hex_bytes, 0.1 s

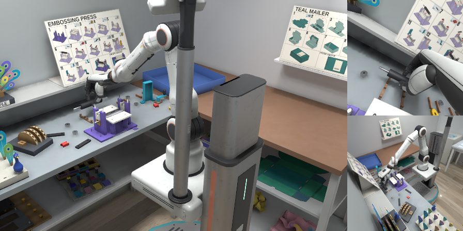R -393 798 1693, -31 95 10, -69 -29 66, 9, tips 21 46 176, 22 88 177, 10 63 90, -15 60 80, -31 59 73. Base. Camera 889, 1 46 89, 100 -2 0

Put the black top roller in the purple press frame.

8177D07848237FE803FFF800800800800800800800800800800800800800800800800800800
